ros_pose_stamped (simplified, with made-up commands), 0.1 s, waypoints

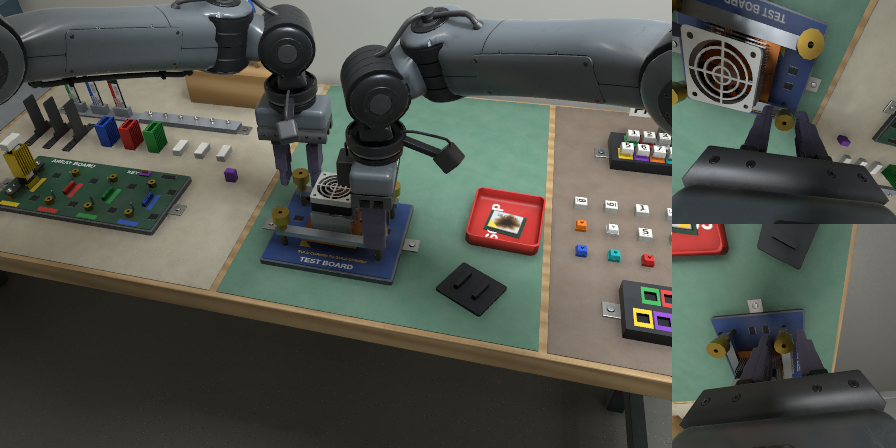R 232 -66 69, 0 0 -100, -100 -10 0, 35. L 320 69 68, -1 0 -100, -10 100 0, 35. Base. Camera -335 -205 608, 70 24 -67, 28 -96 -6
right_pose: {position: {x: 0.2325, y: -0.0656, z: 0.0688}, orientation: {x: -0.741, y: 0.672, z: 0.000, w: 0.002}}
right_gripper: {position: 0.0346}
left_pose: {position: {x: 0.3200, y: 0.0692, z: 0.0682}, orientation: {x: 0.048, y: -0.999, z: -0.002, w: 0.004}}
left_gripper: {position: 0.0345}
base: {forward: 0.0000, left: 0.0000, turn_left: 0.000}

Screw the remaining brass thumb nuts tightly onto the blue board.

right_pose: {position: {x: 0.2326, y: -0.0660, z: 0.0688}, orientation: {x: -0.822, y: 0.570, z: 0.000, w: 0.003}}
left_pose: {position: {x: 0.3204, y: 0.0692, z: 0.0683}, orientation: {x: 0.177, y: -0.984, z: -0.001, w: 0.002}}
